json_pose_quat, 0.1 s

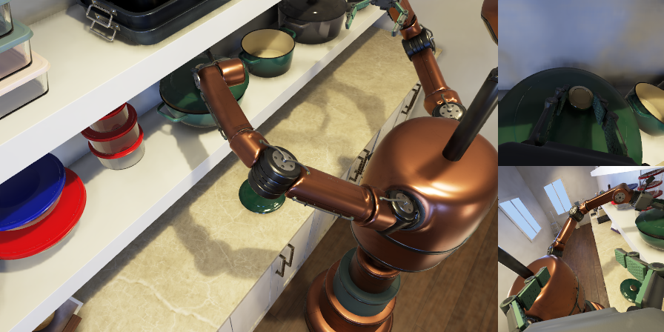R 375 -159 1757, -15 91 -39, 99 11 -12, 138. L 813 176 1613, 81 -33 -48, -37 -93 0, 54. Camera 9 884 2357, 41 -48 -78, -78 -63 -2
{"right": {"position": [0.375, -0.159, 1.757], "rotation": [0.441, -0.580, -0.600, -0.329], "gripper": 0.138}, "left": {"position": [0.813, 0.176, 1.613], "rotation": [0.099, 0.845, -0.163, 0.500], "gripper": 0.054}}

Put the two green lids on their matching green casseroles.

{"right": {"position": [0.372, -0.159, 1.758], "rotation": [0.441, -0.580, -0.601, -0.330]}, "left": {"position": [0.820, 0.175, 1.614], "rotation": [0.097, 0.843, -0.154, 0.506], "gripper": 0.045}}
